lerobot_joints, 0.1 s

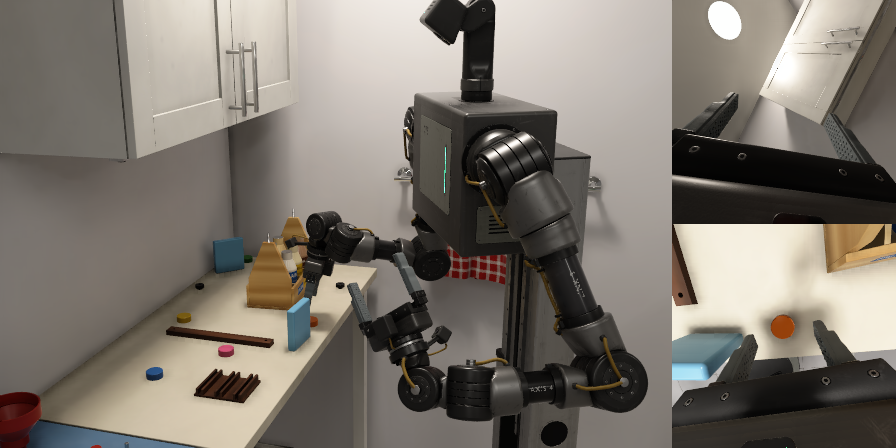R joints -10 15 6 120 52 -105 148, 344 -431 79, 19 -7 -98, -33 -94 1, 72. L joints -25 22 9 121 -31 63 111, 304 239 379, 26 -59 77, 56 -55 -62, 110. Torso joints 935. Base. Camera 556 1429 824, -15 -95 -28, -99 16 -1
{"right_j1.pos": -10.4, "right_j2.pos": 15.0, "right_j3.pos": 6.0, "right_j4.pos": 120.3, "right_j5.pos": 51.7, "right_j6.pos": -105.3, "right_j7.pos": 147.9, "right_grip.pos": 65, "left_j1.pos": -25.2, "left_j2.pos": 21.7, "left_j3.pos": 8.9, "left_j4.pos": 120.6, "left_j5.pos": -31.1, "left_j6.pos": 63.4, "left_j7.pos": 111.3, "left_grip.pos": 100, "t1.pos": 935.4, "forward.pos": 0.0, "left.pos": 0.0, "turn_left.pos": 0.0}

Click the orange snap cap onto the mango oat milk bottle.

{"right_j1.pos": -9.7, "right_j2.pos": 12.5, "right_j3.pos": 6.6, "right_j4.pos": 117.1, "right_j5.pos": 51.8, "right_j6.pos": -103.5, "right_j7.pos": 143.6, "right_grip.pos": 65, "left_j1.pos": -25.2, "left_j2.pos": 21.7, "left_j3.pos": 8.9, "left_j4.pos": 120.6, "left_j5.pos": -31.1, "left_j6.pos": 63.4, "left_j7.pos": 111.3, "left_grip.pos": 100, "t1.pos": 935.4, "forward.pos": 0.0, "left.pos": 0.0, "turn_left.pos": 0.0}
